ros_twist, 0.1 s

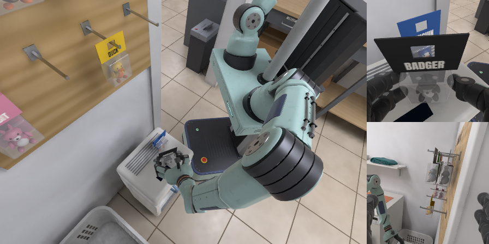R 377 -142 1424, 55 83 -7, 83 -55 8, 152, tips 0 -92 177, 15 90 178, -15 90 178. L 477 276 753, 21 -76 -61, -96 -27 0, 64, tips 0 43 176, 15 -44 178, -15 -44 178. Camera 540 574 1553, -17 -52 -84, -98 15 11

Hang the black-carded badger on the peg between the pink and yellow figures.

right_twist: {linear: {x: 0.000, y: 0.000, z: 0.000}, angular: {x: 0.00, y: 0.00, z: 0.00}}
right_gripper: {position: 0.152}
right_thumb: {thumb_x: 0.000, thumb_y: 0.000, thumb_z: 0.000}
right_index: {index_x: 0.000, index_y: 0.000, index_z: 0.000}
right_middle: {middle_x: 0.000, middle_y: 0.000, middle_z: 0.000}
left_twist: {linear: {x: 0.043, y: -0.022, z: 0.210}, angular: {x: 0.01, y: 0.00, z: 0.21}}
left_gripper: {position: 0.049}
left_thumb: {thumb_x: 0.000, thumb_y: 0.000, thumb_z: 0.000}
left_index: {index_x: 0.000, index_y: 0.000, index_z: 0.000}
left_middle: {middle_x: 0.000, middle_y: 0.000, middle_z: 0.000}
